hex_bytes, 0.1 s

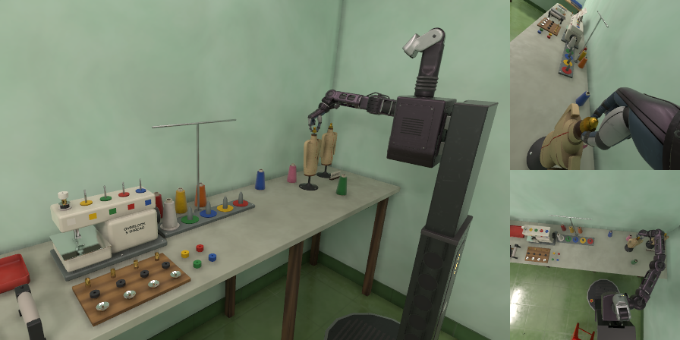R 331 298 1694, 1 100 -8, -97 -1 -22, 12, tips 13 21 105, 13 53 105, 6 37 54, -9 36 48, -18 35 44. Base. Camera 625, 1 30 95, 100 -5 0

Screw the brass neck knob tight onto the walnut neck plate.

7EF7F68087E47ED938FFF800800800800800800800800800800800800800800800800800800
